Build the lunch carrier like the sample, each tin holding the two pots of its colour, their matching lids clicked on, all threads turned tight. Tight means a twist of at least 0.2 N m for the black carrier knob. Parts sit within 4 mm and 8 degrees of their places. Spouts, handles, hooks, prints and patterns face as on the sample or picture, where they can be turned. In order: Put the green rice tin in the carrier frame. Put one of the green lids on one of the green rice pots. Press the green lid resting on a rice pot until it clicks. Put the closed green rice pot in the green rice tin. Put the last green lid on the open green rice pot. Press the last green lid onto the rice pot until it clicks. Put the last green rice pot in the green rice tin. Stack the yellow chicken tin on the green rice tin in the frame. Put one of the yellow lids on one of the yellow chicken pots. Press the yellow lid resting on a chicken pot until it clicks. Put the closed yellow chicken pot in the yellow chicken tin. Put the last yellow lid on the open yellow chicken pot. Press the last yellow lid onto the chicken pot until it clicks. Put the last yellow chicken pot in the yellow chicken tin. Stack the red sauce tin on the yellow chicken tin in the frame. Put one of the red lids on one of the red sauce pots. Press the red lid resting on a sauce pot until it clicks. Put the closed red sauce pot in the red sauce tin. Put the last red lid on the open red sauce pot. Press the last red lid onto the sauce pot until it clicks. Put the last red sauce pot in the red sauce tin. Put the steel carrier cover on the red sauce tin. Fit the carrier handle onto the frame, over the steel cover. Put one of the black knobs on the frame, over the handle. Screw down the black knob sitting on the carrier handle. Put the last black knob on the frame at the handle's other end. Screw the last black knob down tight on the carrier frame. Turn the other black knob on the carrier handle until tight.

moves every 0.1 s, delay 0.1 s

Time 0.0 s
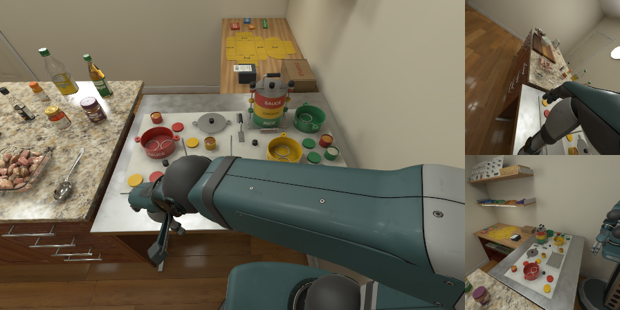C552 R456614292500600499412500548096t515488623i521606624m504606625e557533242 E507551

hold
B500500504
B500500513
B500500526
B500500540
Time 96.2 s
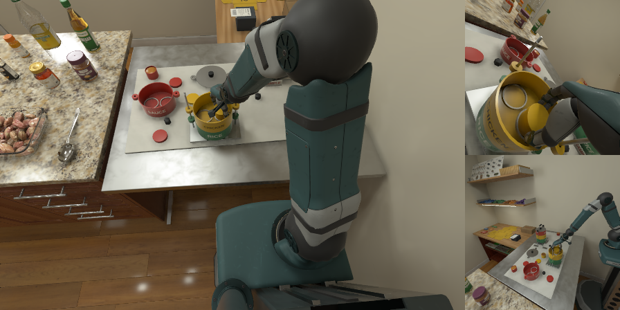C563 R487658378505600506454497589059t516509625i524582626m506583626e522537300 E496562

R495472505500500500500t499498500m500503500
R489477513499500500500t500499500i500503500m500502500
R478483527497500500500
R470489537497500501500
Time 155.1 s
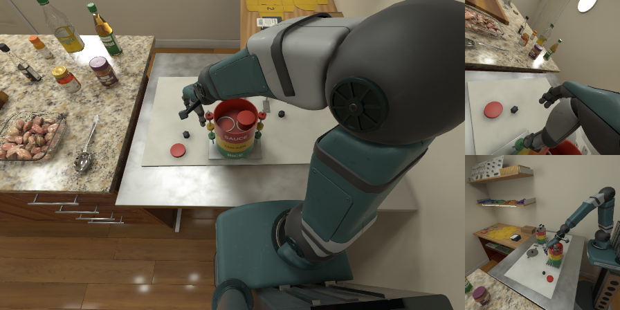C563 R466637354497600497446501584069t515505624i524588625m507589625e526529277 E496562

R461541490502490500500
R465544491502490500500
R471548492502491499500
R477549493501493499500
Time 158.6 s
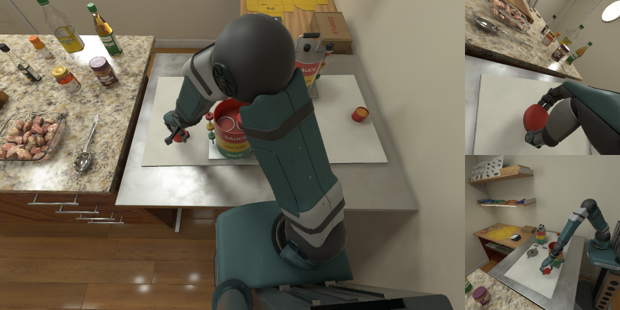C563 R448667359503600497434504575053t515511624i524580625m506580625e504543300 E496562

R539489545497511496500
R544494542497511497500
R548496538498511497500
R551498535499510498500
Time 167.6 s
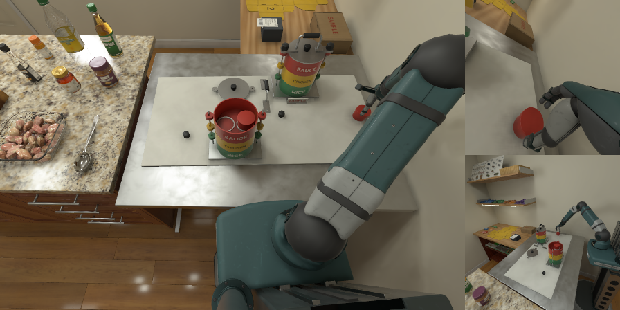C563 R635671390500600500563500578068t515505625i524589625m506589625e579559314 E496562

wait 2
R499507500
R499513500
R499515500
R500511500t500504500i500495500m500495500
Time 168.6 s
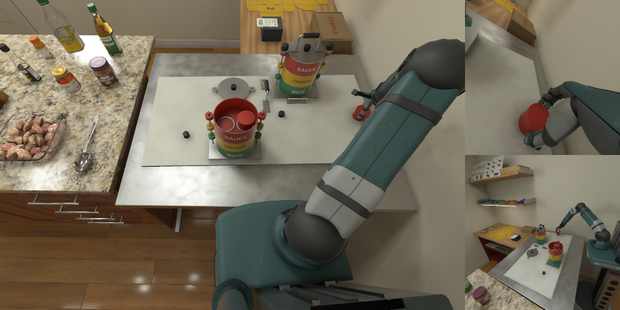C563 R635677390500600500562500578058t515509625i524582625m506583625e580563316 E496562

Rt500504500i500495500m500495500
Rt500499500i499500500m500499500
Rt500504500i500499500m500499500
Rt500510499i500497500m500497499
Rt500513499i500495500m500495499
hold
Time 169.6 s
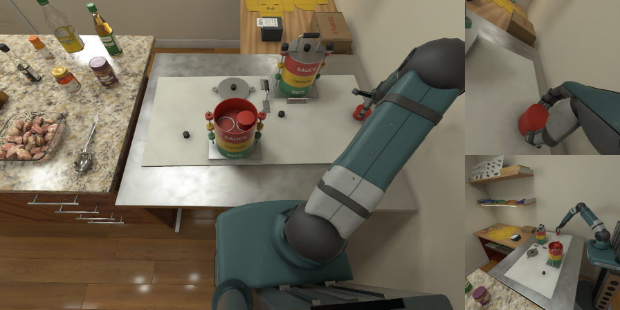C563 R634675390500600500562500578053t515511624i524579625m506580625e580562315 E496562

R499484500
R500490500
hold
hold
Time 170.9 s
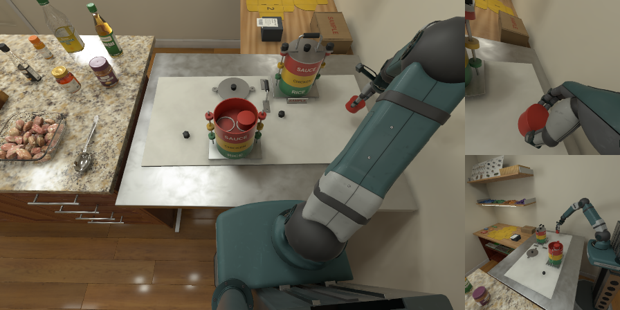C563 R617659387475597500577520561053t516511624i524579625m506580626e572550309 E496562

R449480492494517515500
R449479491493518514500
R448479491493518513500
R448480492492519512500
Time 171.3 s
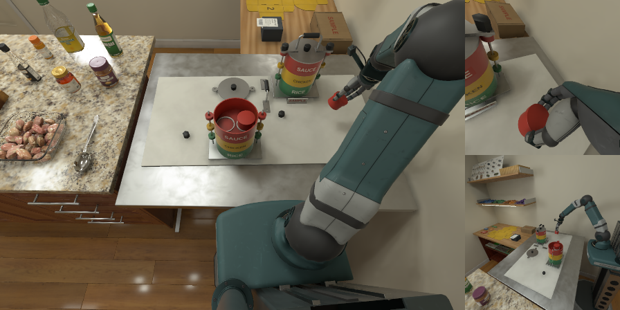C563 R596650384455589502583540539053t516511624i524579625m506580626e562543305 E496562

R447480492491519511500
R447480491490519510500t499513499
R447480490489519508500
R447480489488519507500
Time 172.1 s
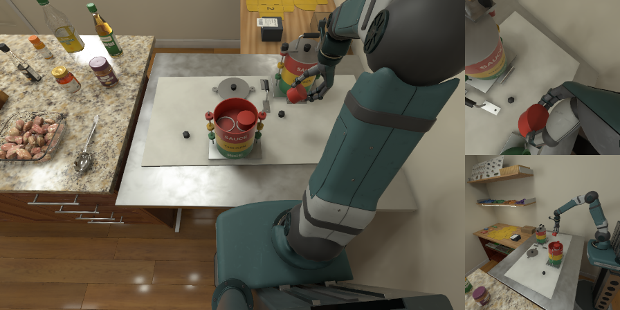C563 R553634376440580508577560479053t514511624i524579625m506580626e545535297 E496562

R448481487486517497500
R448482487486517495500
R448484485486516492500t502513499
R448485484486515490500
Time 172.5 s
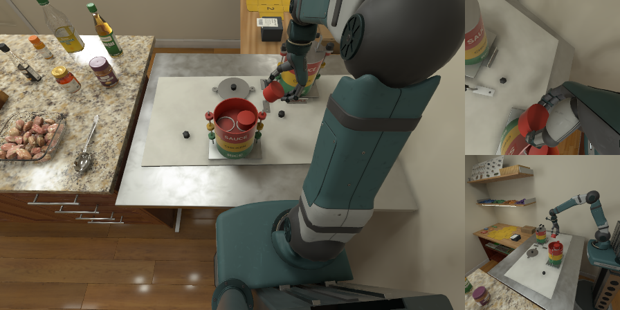C563 R531626371447584507571549449053t514511624i524579625m506580626e538534296 E496562

R448486484487514488500
R448489483488513486500
R448492482489512483500
R449498481490511481500
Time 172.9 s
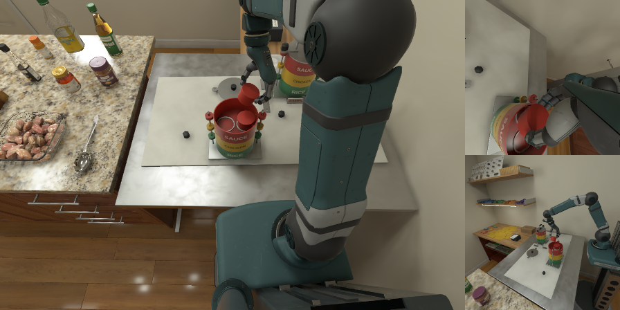C563 R509622363464593501565526429053t516511625i524579625m506580626e529536298 E496562

R453504482491511480500
R466511486494509482500
R480515492496507487500
R493511497498504493500
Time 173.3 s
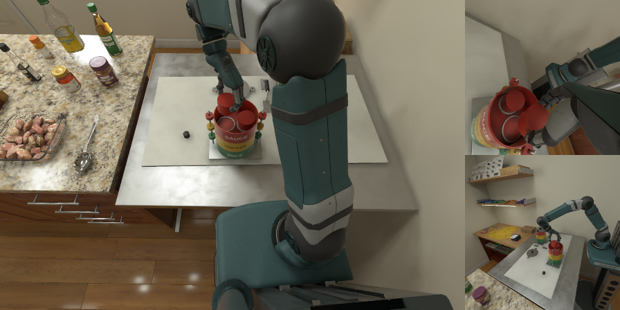C563 R493624356490599494558501418053t516511625i524579625m506580626e517541304 E496562

hold
hold
hold
hold
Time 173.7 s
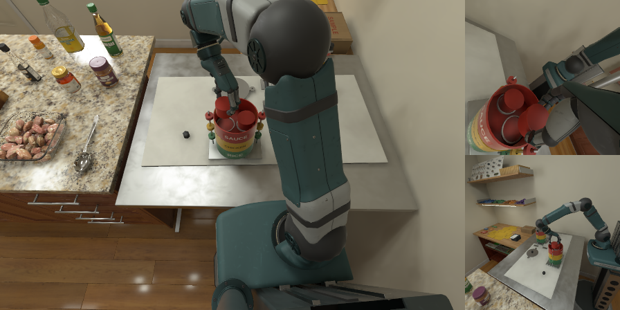C563 R492626356493600493556498417053t516511625i524579625m506580626e514543307 E496562

Rt499513499
R500500500
hold
hold
R500512500
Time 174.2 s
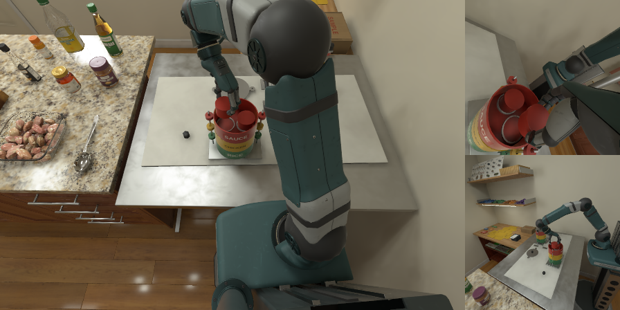C563 R492626356493600493556498417053t515511624i524579625m506580626e514543307 E496562

R501525500
R501535500
R500535501
R500528500
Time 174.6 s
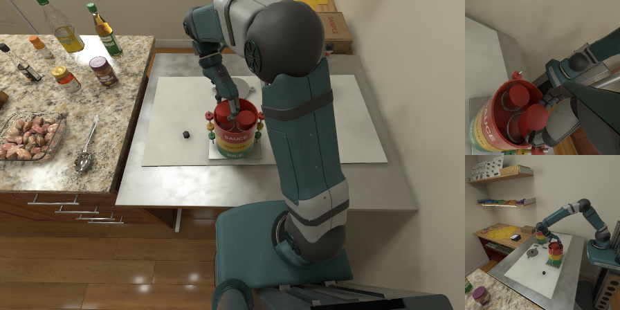C563 R492635356493599493556498417053t515511624i524579625m506580626e513546309 E496562

R500518500
R500508500
hold
Rt501513499m500493498
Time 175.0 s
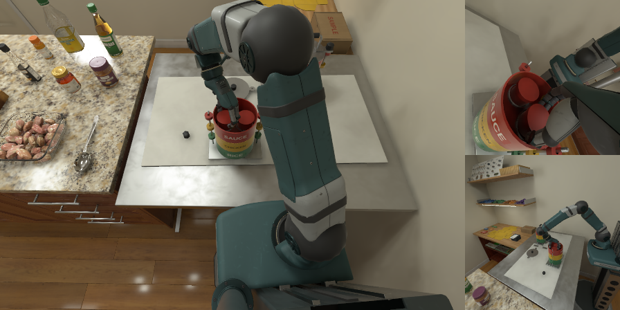C563 R492643356493599493556498417053t515511625i524579625m506580626e511548312 E496562

hold
Rt501510500i500496500m500495499
Rt500503500i500499500m500498500
R499500500t500499500i500501500m500501500
Rt500497500i500503500m500503500
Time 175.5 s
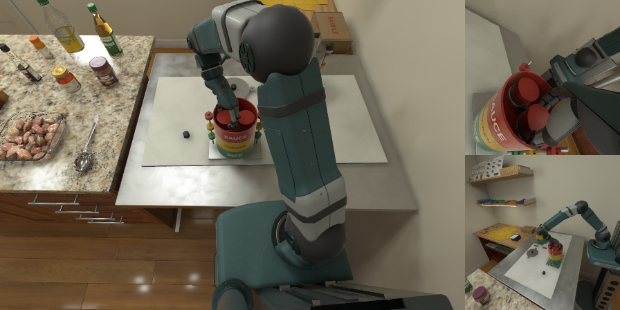C563 R492643356493600493556498417054t515511625i524580625m506581626e512548312 E496562

R499498500t500495500i500505500m500505500
R499486500t500493500i500507500m500506500
R499471502500499501500t500500499i500495500m500493500
R501461508501492509500i500498500m500498500
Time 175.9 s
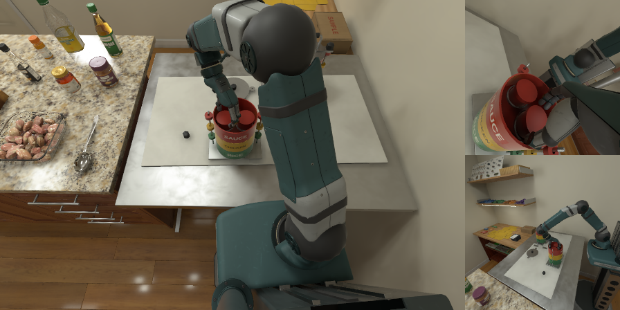C563 R492639356493599493556498417063t515507625i524585625m506586626e512547311 E496562

R503461517502484517500t500507500i500496500m500496499
R504472527504478523500t500513499i499494499m500495498
R504485535506474524500t500505500i500495500m500495500
R503497539508472523500t500504500i500495500m500496501
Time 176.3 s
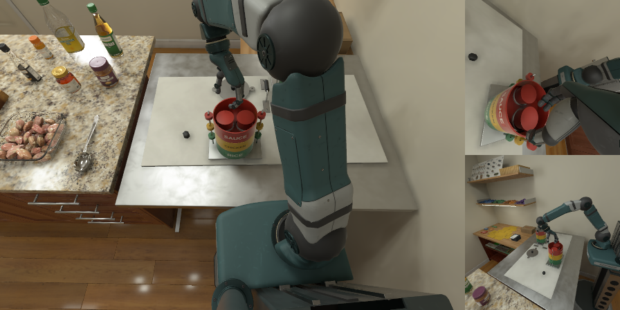C563 R492626365470595493572518433046t515517624i523578625m506578624e517542307 E496562

R503504539509470521500t500503501i500496501m500496501
R503510539510469519500t500503500i500496500m500496500
R503514538511468517500t500501500i500499500m500499500
R503517537513468514500t500505499i500496499m500496499
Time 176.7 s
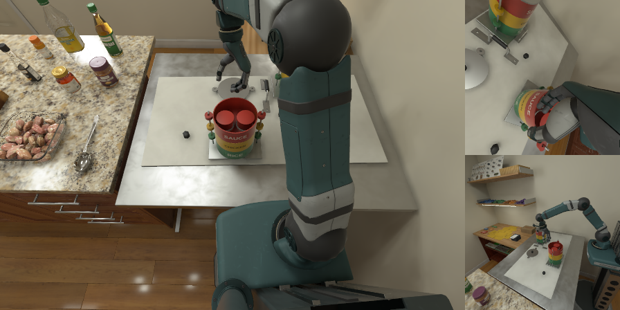C563 R493627380448584486584547471038t515520624i524573626m506574625e521544310 E496562

R503519535514467512500t500499500i500499500m500499500
R502520534514467510500t500504500i500497500m500498500
R502521533515466507500t500499500i500501500m500501500
R502522532515466505500
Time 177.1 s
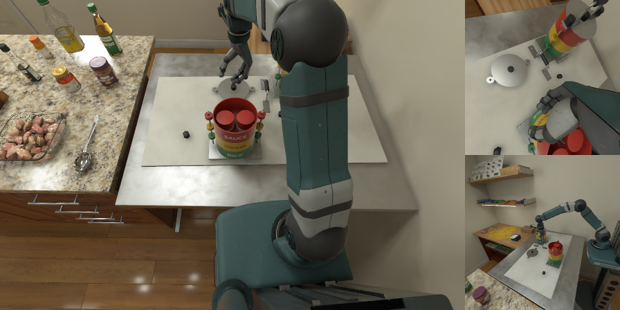C563 R494635394444579475577560520034t515522624i524571625m506572625e523547315 E496562

R502522530515466503500t500499500
R502522529516466501500
R501523528517466499500
R501524527517466497500
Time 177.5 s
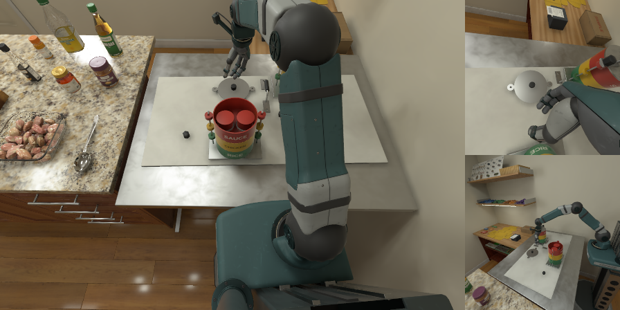C563 R496643406456584467553554565036t515521624i524572625m506573625e524552321 E496562

R501524526517467496500
R501525525517468494500
R501526523517468492500
R501526522518468490500
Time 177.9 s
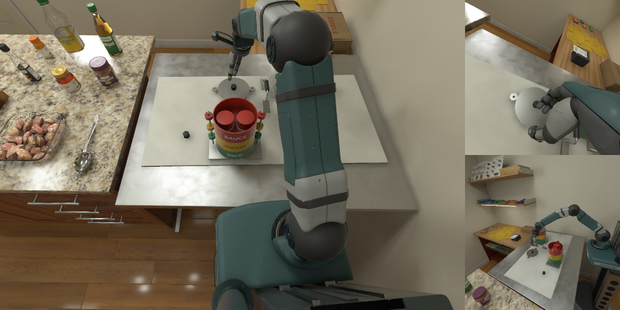C563 R497653417478593472518532593036t515521624i524572625m506573625e524557325 E496562

R501527521518468489500
R501528519518470487500
R500528517518472487500
R500526511515477488500
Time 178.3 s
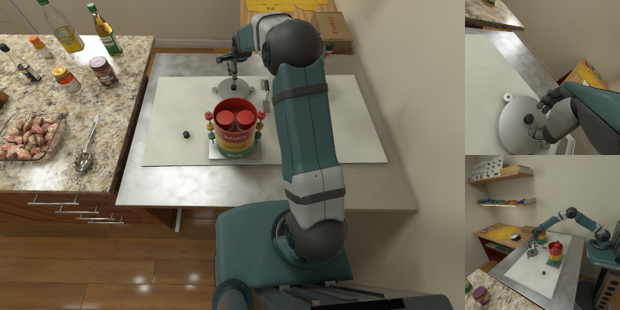C563 R499664426503600491478509597036t515521624i524572625m506573625e523563329 E496562

R499521506511483490500
R499512502506491495500
R500505501503497498500
R500501500
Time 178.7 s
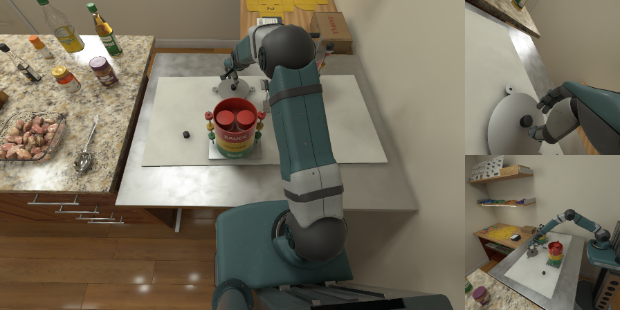C563 R499671429514599506459500591036t515521624i524572625m506573625e522566332 E496562

R500500500500500500500
hold
hold
R500512500
R500524500
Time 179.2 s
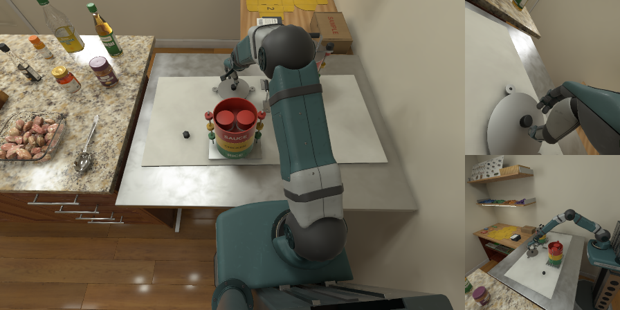C563 R499672430515599507459500591036t515521624i524572625m506573625e522567332 E496562

R500526500
R500519500t500506500i500495500m500495500
R500509499t500504500i500499500m500498500
R500504500t501519495i499492498m500492497
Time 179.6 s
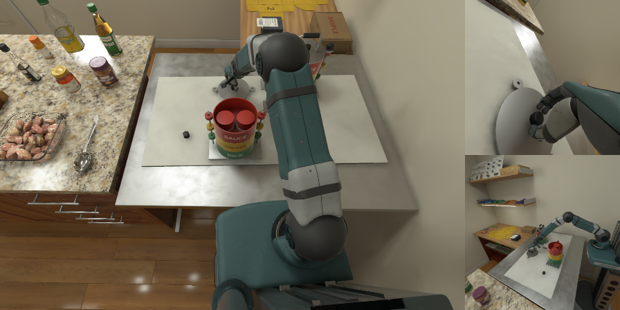C563 R499681429515599506459500591031t515524624i524570625m506570625e521572335 E496562

Rt500504500i500496500m500496500
Rt500496501
Rt500504499i500498500m500499500
Rt502524491i499490497m500490496
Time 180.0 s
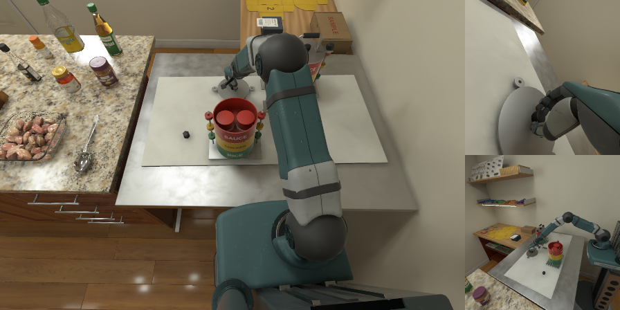C563 R499681430514599507459500591023t515528624i524566625m506566625e521572335 E496562

R501500500499504502500t505540481i498482493m499483492
R501499500498508505500t505538480i497480492m499482491
R502499501497511508500t505539480i497478492m499480491
R502498501497513509500i496477492m499479491
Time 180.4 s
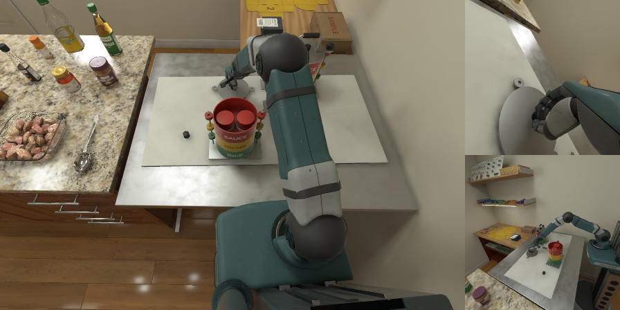C563 R499681429510599504466500594016t515534623i524565625m506565624e521572335 E496562

R502498501497512508500t506538479i496477491
R502499500498509506500t506537480i496479492m501480491
Rt505535482i498480492m503483492
Rt504533484i498482493m502485493
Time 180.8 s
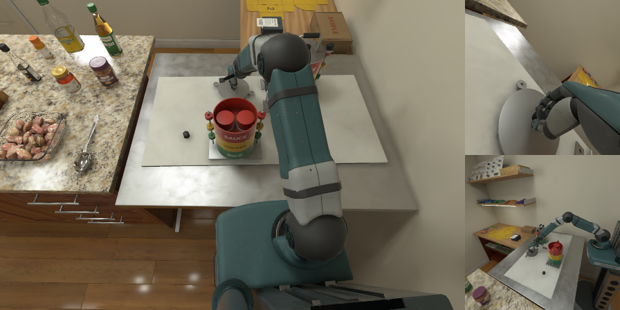C563 R499681430500600500480500598015t516533623i523564625m505563624e522572335 E496562

Rt502531486i498483494m500486494
Rt501529487i498485494m500487494
Rt501526489i498486495m500488495
Rt501525489
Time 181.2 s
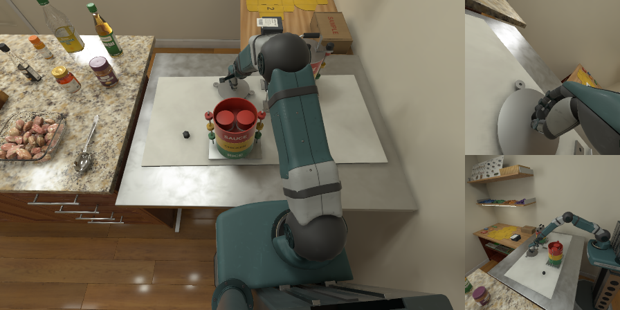C563 R500681430500600500480500598015t517533623i525564625m505564624e522572335 E496562

R499498500t501525490i497487495
R499491500
R499484500t501526489i497486495
R499481499t501527488
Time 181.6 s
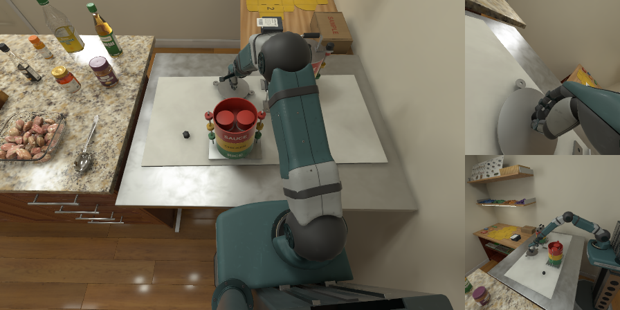C563 R499679430500600500480500598016t516533623i524564625m505564624e522572335 E496562

R500484499t502529487i497485495m501487494
R500489500t502530486i497484494m501486493
R500495500
hold
